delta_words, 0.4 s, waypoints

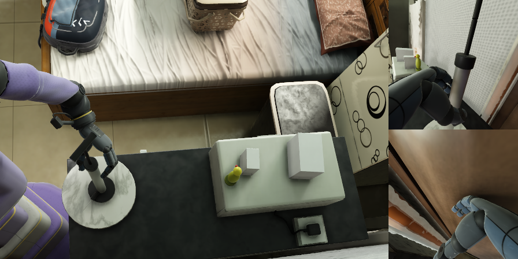R -370 1289 -142, 65 67 36, 23 28 -93, 83, tips 17 -11 104, 26 92 107, 7 92 107. L -123 1094 253, -16 63 -76, -96 8 26, 46, tips 17 -9 105, 26 -71 106, 7 -71 106. Camera 1371, 12 94 32, 99 -13 0

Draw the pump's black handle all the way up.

R away 1 tipaway 0 L right 31 up 59 away 46 tipaway 1 cw 6 tipleft 1 close 1t500500500i500500500m500500500
